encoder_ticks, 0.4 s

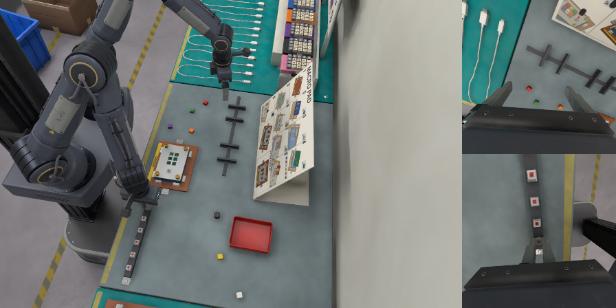R joints -47 53 -54 135 66 23 31, 308 -186 835, 0 0 -100, -100 0 0, 12. L joints -4 33 -19 97 -13 47 17, 477 299 927, 1 0 -100, 34 -94 1, 110. Torso joints 538. Base. Camera 636 -608 1912, -7 53 -85, 99 16 2
1517,2652,1434,3585,2802,2305,2405,12,2002,2422,1835,3156,1903,2588,2236,110,538,0,0,2048

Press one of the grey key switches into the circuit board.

1517,2652,1435,3585,2802,2305,2405,0,2002,2422,1835,3156,1903,2588,2236,110,538,0,0,2048
